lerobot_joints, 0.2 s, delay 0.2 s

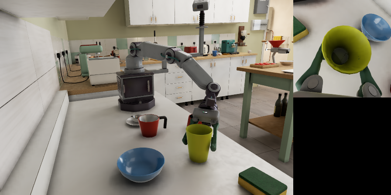R joints -18 90 36 -64 51 108, 640 46 61, 51 -58 -64, -75 -66 0, 76. Camera 1132 -277 391, -92 28 -28, 30 95 -5
{"j1.pos": -17.9, "j2.pos": 90.5, "j3.pos": 35.9, "j4.pos": -64.4, "j5.pos": 51.2, "j6.pos": 108.4, "grip.pos": 76}

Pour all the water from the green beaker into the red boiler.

{"j1.pos": -19.9, "j2.pos": 84.6, "j3.pos": 42.0, "j4.pos": -60.3, "j5.pos": 52.6, "j6.pos": 111.2, "grip.pos": 67}
